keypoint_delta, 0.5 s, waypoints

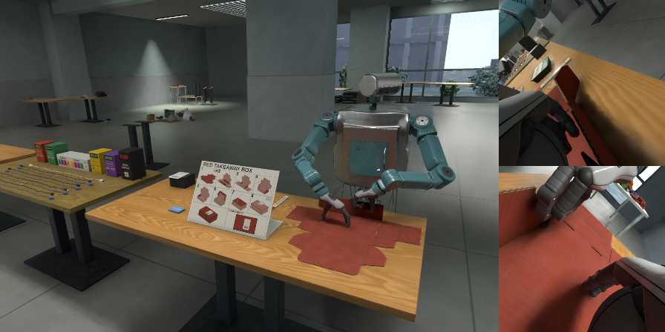R 372 686 1350, 1 100 -2, 83 -3 -55, 96, tips 16 -8 123, 21 106 124, 4 106 125. L 506 663 1398, -7 100 5, 82 8 -57, 26, tips 16 -18 107, 16 -75 108, 6 -43 74. Base. Camera 1451, -1 29 96, 100 3 0

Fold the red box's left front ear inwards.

R502510499499496505491504510t499502501i500500500m499496501 L501494476497500504499501489t500500500i500500500m500500500 B500500500
